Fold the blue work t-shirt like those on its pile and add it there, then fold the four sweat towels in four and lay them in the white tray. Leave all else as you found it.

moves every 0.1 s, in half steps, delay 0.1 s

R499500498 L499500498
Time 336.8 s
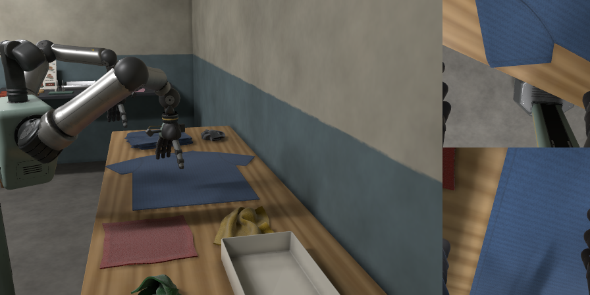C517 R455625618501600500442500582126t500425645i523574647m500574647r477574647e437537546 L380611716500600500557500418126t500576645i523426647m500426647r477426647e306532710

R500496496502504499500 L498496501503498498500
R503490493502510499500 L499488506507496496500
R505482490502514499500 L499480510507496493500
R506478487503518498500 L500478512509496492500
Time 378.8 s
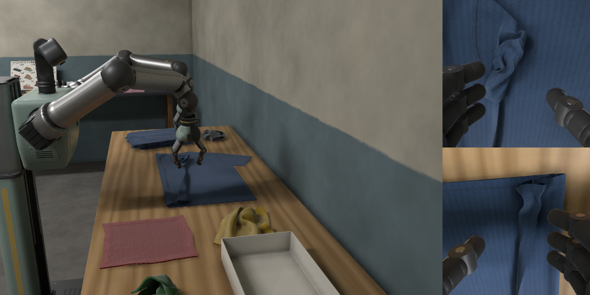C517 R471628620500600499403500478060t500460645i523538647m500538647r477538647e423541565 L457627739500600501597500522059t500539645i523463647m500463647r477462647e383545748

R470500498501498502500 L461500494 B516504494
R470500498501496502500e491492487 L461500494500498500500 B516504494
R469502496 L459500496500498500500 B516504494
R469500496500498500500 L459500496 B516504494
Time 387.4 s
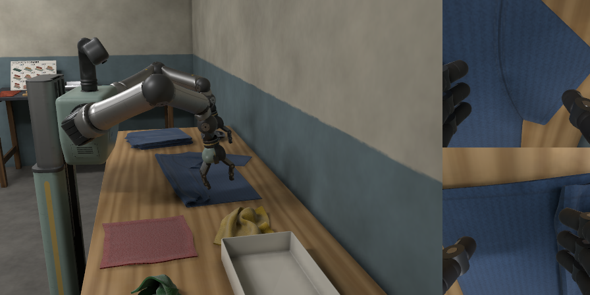C517 R500649627520598505405521478079t500451645i523548647m500547647r477548647e454551562 L498648749525597506594474523089t500554645i523447647m500447647r477447647e417561779

L497500499
hold
R496500498
R489494490498500501500
R480488480498500504500
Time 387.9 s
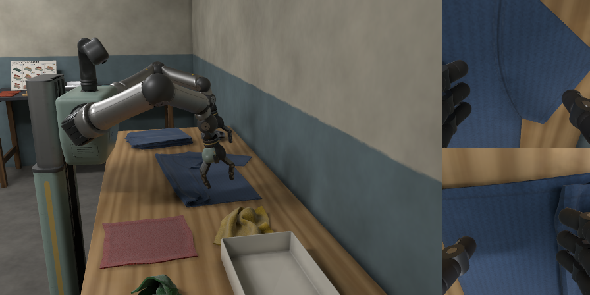C517 R500648627520598505405521478079t500451645i523548647m500547647r477548647e454551562 L498647749525597506594474523089t500554645i523447647m500447647r477447647e417561779

R468482469498500508500
R457478459498500511500
R446472447497500514500
R439468439496500517500
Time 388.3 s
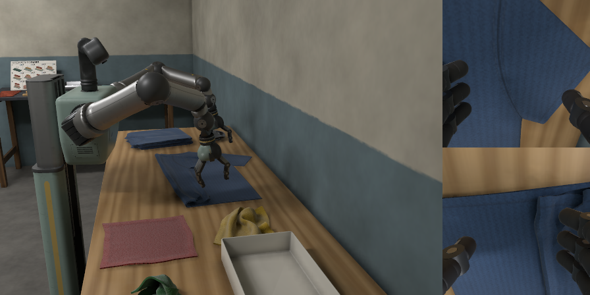C517 R493645620515599503404515477079t500451645i523548647m500547647r477548647e450549557 L498647749525597506594474523089t500554645i523447647m500447647r477447647e417561779

R442472444496500517500
R452476455497498514500e472486471
R464482466498500511500
R475488476497500507500
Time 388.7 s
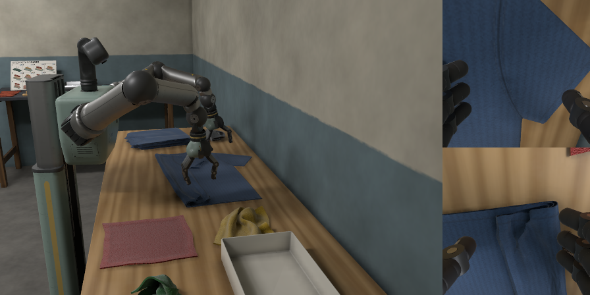C517 R481639609504600501403504476079t500451645i523548647m500547647r477548647e442547547 L498647749525597506594474523089t500554645i523447647m500447647r477447647e417561779

R484494486498500504500
hold
hold
hold
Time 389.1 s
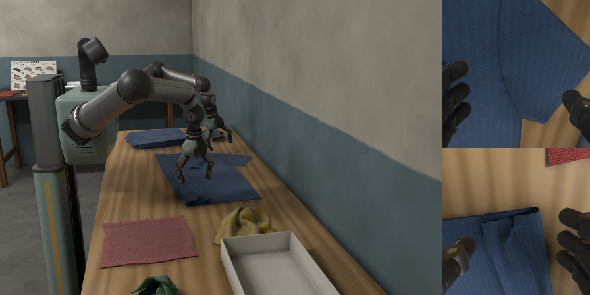C517 R478637606501600500403501477079t500451645i523548647m500547647r477548647e440546545 L498647749525597506594474523089t500554645i523447647m500447647r477447647e417561779

hold
R506504513501500497500
R511508528501500494500
R518514543502500492500
R522522552502500489500
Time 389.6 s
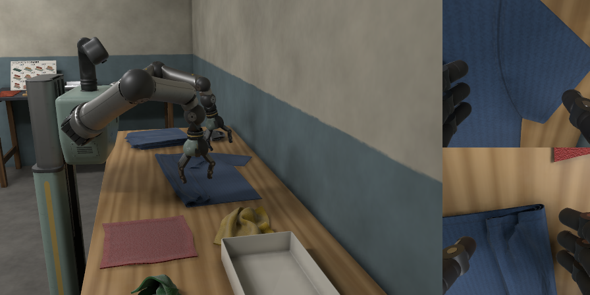C517 R480638608502600500403502477079t500451645i523548647m500547647r477548647e442546547 L498647749525597506594474523089t500554645i523447647m500447647r477447647e417561779

R523532557503500486500
R523542557505500482500
R516550542505500482500e525520527
R506554524504500483500e520522516
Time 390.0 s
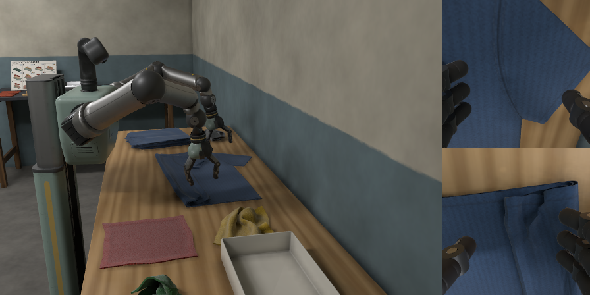C517 R485645621512599502403513477079t500451645i523548647m500547647r477548647e449549555 L498647749525597506594474523089t500554645i523447647m500447647r477447647e417561779

R500552512502500489500e518526510
R497548502502500496500e514526500
R494542499e512524500
R495530496e508516502
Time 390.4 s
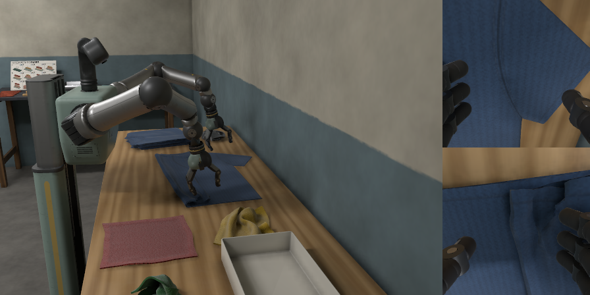C517 R486656624520598504405520477079t500451645i523548647m500547647r477548647e453554558 L498647749525597506594474523089t500554645i523447647m500447647r477447647e417561779

R496516498
hold
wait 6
R496500498
R491500497
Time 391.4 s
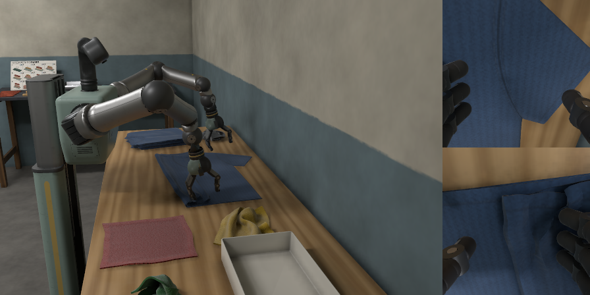C517 R486660624520598504405520477079t500451645i523548647m500547647r477548647e454556558 L498647749525597506594474523089t500554645i523447647m500447647r477447647e417561779

R483500496
R478500495
R474500493
R471502492
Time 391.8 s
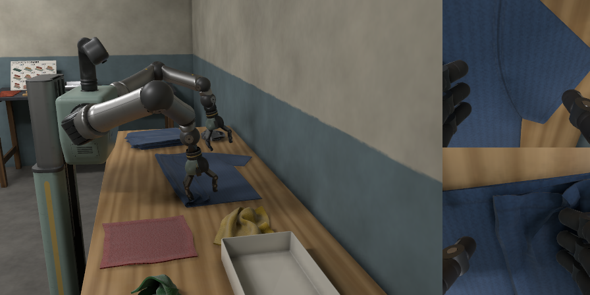C517 R483660623520598504405521477079t500451645i523548647m500547647r477548647e453556557 L498647749525597506594474523089t500554645i523447647m500447647r477447647e417561779

R470502494
R470500494
R468500492
R468502492
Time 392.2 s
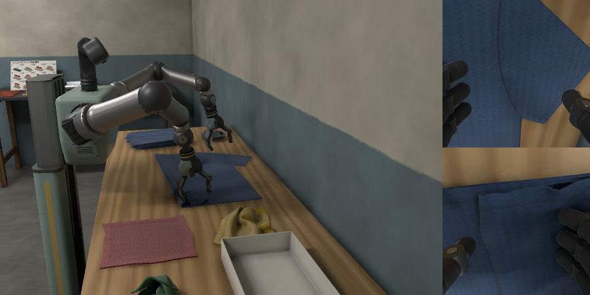C517 R477660622520598505405521477079t500451645i523548647m500547647r477548647e452556555 L498647749525597506594474523089t500554645i523447647m500447647r477447647e417561779

R468502492
R470500494
R472500494
R478502495e496494498
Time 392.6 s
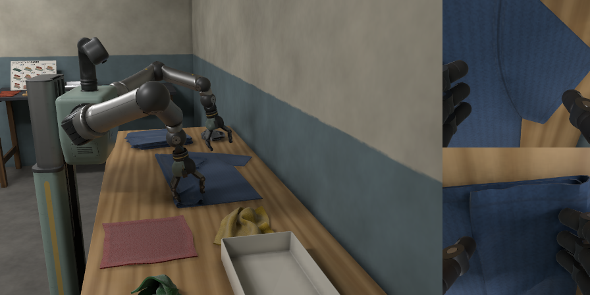C517 R471660620520598505405521477079t500451645i523548647m500547647r477548647e451556553 L498647749525597506594474523089t500554645i523447647m500447647r477447647e417561779

R483502496
R488500496
R492500498
hold
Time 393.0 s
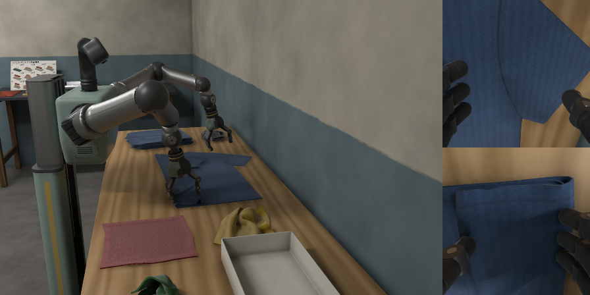C517 R467661620520598504405520477079t500451645i523548647m500547647r477548647e450555552 L498647749525597506594474523089t500554645i523447647m500447647r477447647e417561779

hold
hold
R499494498 L489500498
R498486501 L481500496501500502500
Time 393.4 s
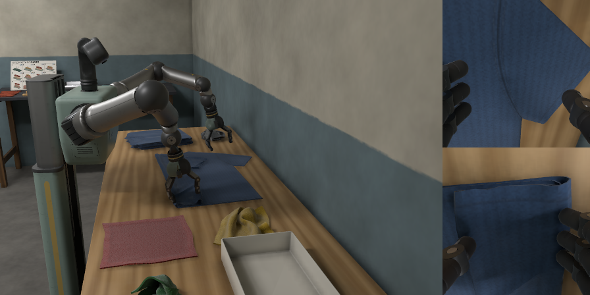C517 R467661620520598504405520477079t500451645i523548647m500547647r477548647e450555552 L498647749525597506594474523089t500554645i523447647m500447647r477447647e417561779

R497478502 L471500492
R498476504499500503500 L465500490499502503500
R500476504500500504500 L459500488499502506500
R504480507499500503500 L454500487497500507500
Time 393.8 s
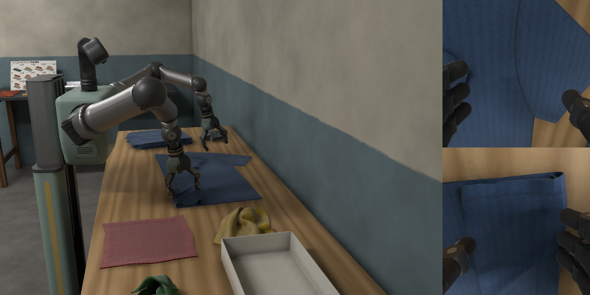C517 R467656620519598504405519477079t500451645i523548647m500547647r477548647e449552552 L491648747523597506595476522089t500554645i523447647m500447647r477447647e414562781

R507488507 L451502487499500506500
R510496512 L452504488499500506500
R518500517 L455506486499500506500
R526502521 L458506487497500507500e489496505
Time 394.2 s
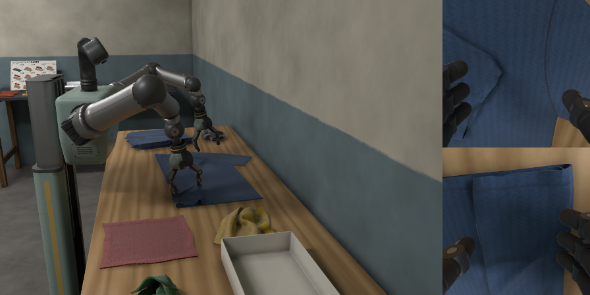C517 R469654623518598504404518477079t500451645i523548647m500547647r477548647e449551553 L481648745519598505595480522089t500554645i523447647m500447647r477447647e410563783

R529502522 L462506489497500507500
R529500522 L465504490499500506500
R529500522 L465506490500500507500
R527500520 L467508490499500506500
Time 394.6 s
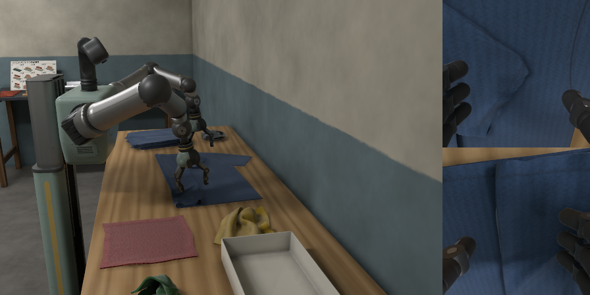C517 R475654628518598504404518477079t500451645i523548647m500547647r477548647e452551559 L473649742515599504596485522089t500554645i523447647m500447647r477447647e408562785

R524504515500500500500e509500521 L472514490498500504500
R520508513e508500519 L473518491499500503500
R518516510 L476526492
R517524508 L478534493
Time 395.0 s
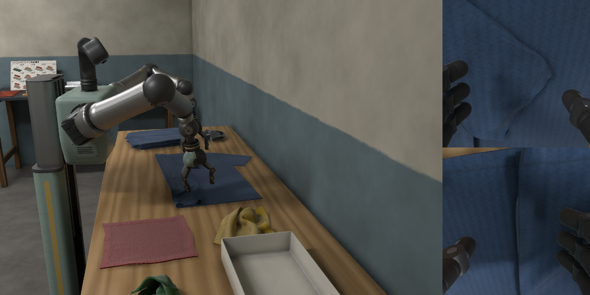C517 R481655631517598504404518477079t500451645i523548647m500547647r477548647e454551563 L467653741512599503597487523089t500554645i523447647m500447647r477447647e406564786

R514526507 L483538492
R512522504 L485534495
R507518500 L491524497
R503514501 L492518495
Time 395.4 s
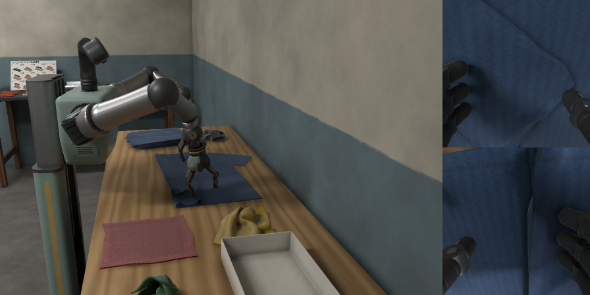C517 R484660633517598504404518477079t500451645i523548647m500547647r477548647e457555566 L464660740512599503597488523089t500554645i523447647m500447647r477447647e406567787

hold
L497502499
hold
hold
hold
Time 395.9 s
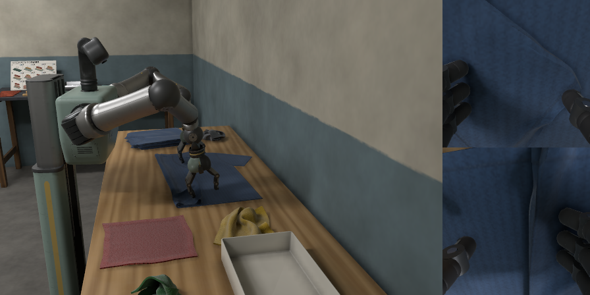C517 R485661633517598504404518477079t500451645i523548647m500547647r477548647e457556567 L463662739512599503597487523089t500554645i523447647m500447647r477447647e407569787

hold
hold
L500500500
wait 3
R497502499 L495502496
R492504498501500502500 L490502492
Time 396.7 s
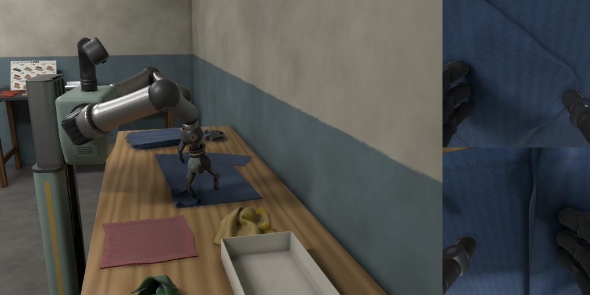C517 R485661633517598504404518477079t500451645i523548647m500547647r477548647e457556567 L464662739512599503597487523089t500554645i523447647m500447647r477447647e407569787

R486504497 L486500490498500501500
R483502496 L483500489
R481500496 L480500491
R480500494 L478500493
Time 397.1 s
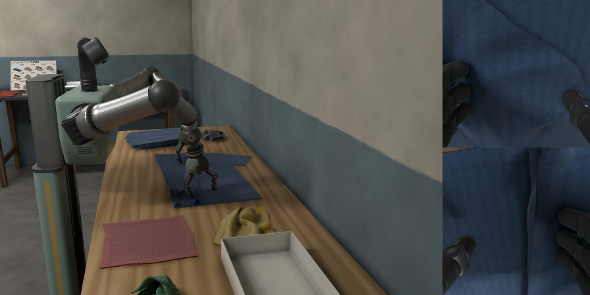C517 R482662632517599504404517477079t500451645i523548647m500547647r477548647e457556566 L461662737512599502597488523089t500554645i523447647m500447647r477447647e406569787

R477500494 L478500495e491496504
R477500494 L477500498
R480500494 L480500499
R485500495 L484500501
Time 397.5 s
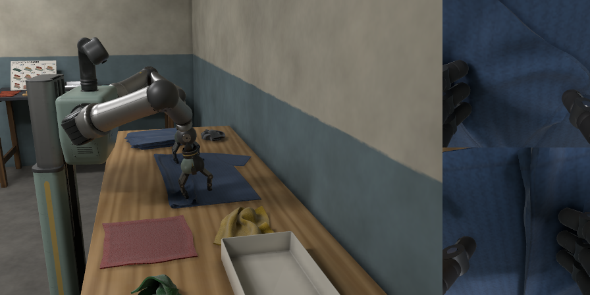C517 R477662631517598504404517477079t500451645i523548647m500547647r477548647e457556564 L456662737512599503597488523089t500554645i523447647m500447647r477447647e404569788

L493500500
hold
hold
L497500499
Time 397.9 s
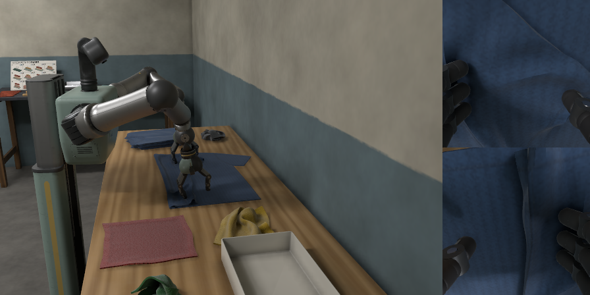C517 R476662631517599504404517477079t500451645i523548647m500547647r477548647e456556563 L455662737512599503597488523089t500554645i523447647m500447647r477447647e403569789

R497500499
R494500499 L496500498
R492500498 L492500498
R488500496 L486502497
R481500496 L481502496499500503500
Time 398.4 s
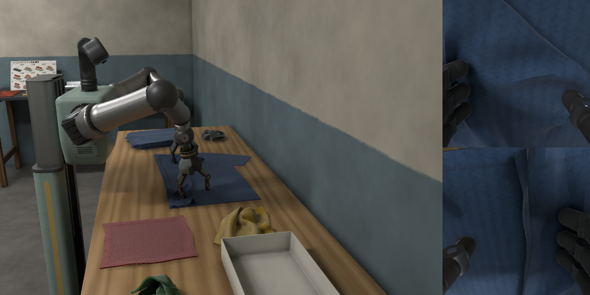C517 R476662631517599504404517477079t500451645i523548647m500547647r477548647e456556563 L454662737511599503597488523089t500554645i523447647m500447647r477447647e403569789

R477500494 L477502494
R476500492e496492500 L474502493499498503500
R474500493 L474500493499498503500
R475500495 L475500495499500503500
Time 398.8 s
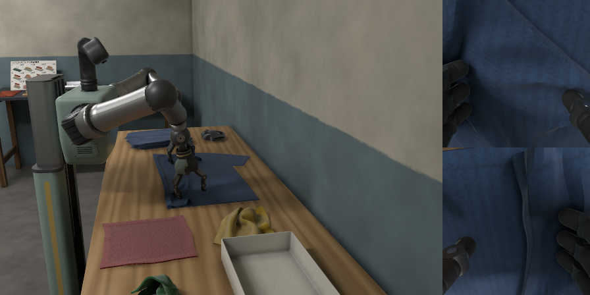C517 R471662630517598504404517477079t500451645i523548647m500547647r477548647e456555563 L450663736510600502597490523089t500554645i523447647m500447647r477447647e401570789

R478500495 L478502495499500503500
R482500495499500498500 L482502495499500503500
R488500496 L486502497
hold
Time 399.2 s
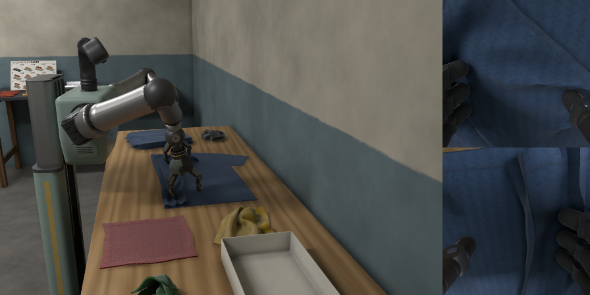C517 R467662629517598504404518477079t500451645i523548647m500547647r477548647e455554562 L445663735508600502597492523089t500554645i523447647m500447647r477447647e400570790

L497500499
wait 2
Lr500499499
Rt500503500i500498500m500498500r500499500 Lt500498500i500502500m500501500r500501500
R497492499t500506500i500495500m500495500r500495500 L499492498t500495500i500505500m500504500r500504500
R497484499 L499482498m500508500r500505500
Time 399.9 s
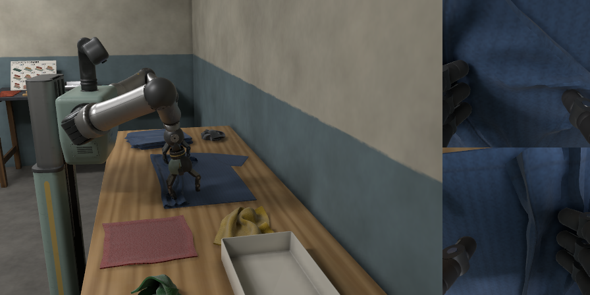C517 R466661629517598504404518477077t500452645i523547647m500547647r477547647e455554562 L445663735507600502597493523088t500554645i523448647m500448647r477448647e400571790

R500472500500500500500t500503500i500495500m500495500r500495500 L502472499i500505500m500504500r500505500
R500466500i500495500m500495500r500495500 L503466501501500502500t500497500i500505500m500504500r500505500
R502460499499500503500t500504500i500495500m500495500r500495500 L504462502i500505500m500504500r500505500
R504456500499500506500 L507458507499502503500t500497500e492478495
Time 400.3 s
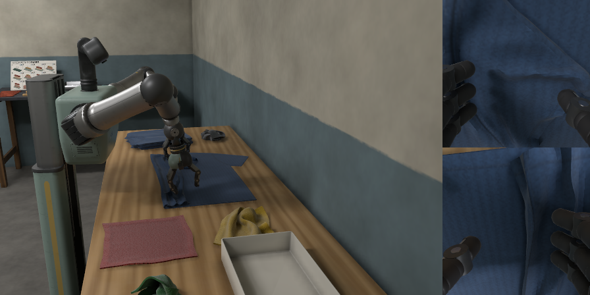C517 R466655629517598504404517477067t500456645i523541647m500541647r477541647e453551561 L445656735506600502597493523078t500550645i523454647m500453647r477454647e399569790

R512456500498500508500t500506500i500497500m500497500 L507460515t500497500
R519458497498500508500t500501500i500499500m500499500 L509462521499500503500t500496500
R528460496498500508500t500503500i500498500m500498500r500498500 L513464527t500498500i500502500m500501500r500502500
R534462494498500508500t500501500i500499500m500501500r500499500e489480502 L516466535499500503500t500492500i500505500m500505500r500505500e484482501
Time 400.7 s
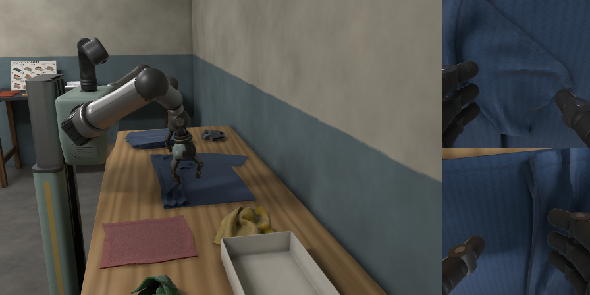C517 R470645628511599503403511477060t500460645i523538647m500538647r477539647e450547559 L447648738505600501597495523072t500547645i523456647m500456647r477456647e396565790

R542464494497500507500t500501500i500500499m500501500 L517468541499500503500t500498500i500501500m500501500r500501500e481470496
R548466493497500507500t500499500i500501500m500501500 L517470548499500503500i500499500r500499500e482472495
R554470491498500508500i500501500 L519474555500500504500m500498500e485476495
R561472491500500507500 L521478558e487474494
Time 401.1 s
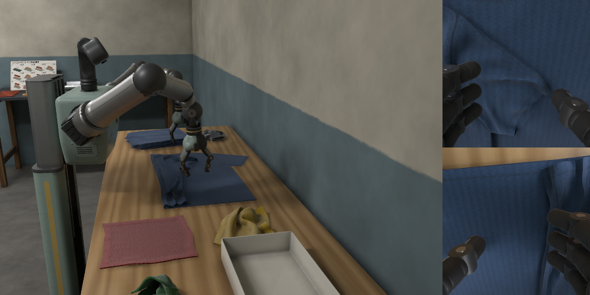C517 R479637627505600501403505477060t500461645i523538646m500538647r477538647e448543561 L451641748502600500597498523068t500544645i523458647m500458647r477458647e392561790

R557478492499500506500 L519484555501500502500e490478495
R549484492498500504500 L515488550501500502500e495486496
R536490493 L511494538e498490497
R526494495498500501500 L507496526
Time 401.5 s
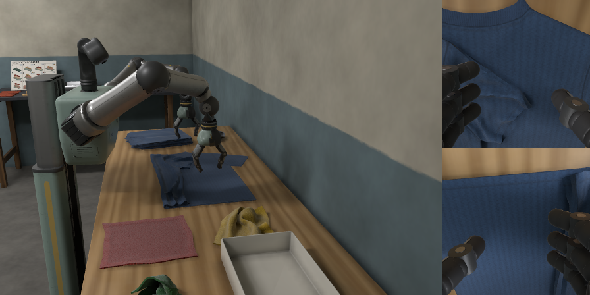C517 R491633625500600500403500477060t500460645i523538646m500538647r477538647e450542566 L455637760500600500597500523069t500544645i523457647m500457647r477457646e389557789

R514498496 L503496512
R503500498
hold
hold
